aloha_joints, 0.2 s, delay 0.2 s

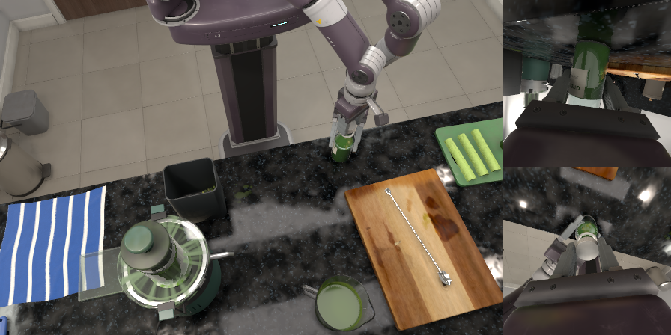R joints -48 65 0 69 0 46 -160, 412 202 171, 0 1 -100, 47 -88 0, 41. L joints 31 72 39 95 -51 -79 -23, 412 202 59, 80 -41 -44, 46 89 1, 58. Torso joints 944. Camera 910 -104 1006, -46 3 -89, 19 98 -7
[0.538, 1.253, 0.688, 1.650, -0.886, -1.384, -0.398, 0.61, -0.837, 1.141, -0.002, 1.199, 0.004, 0.795, -2.797, 0.43, 0.944]

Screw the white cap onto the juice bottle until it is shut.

[0.536, 1.253, 0.688, 1.649, -0.883, -1.384, -0.398, 0.52, -0.837, 1.146, -0.006, 1.190, 0.003, 0.802, -2.796, 0.33, 0.944]
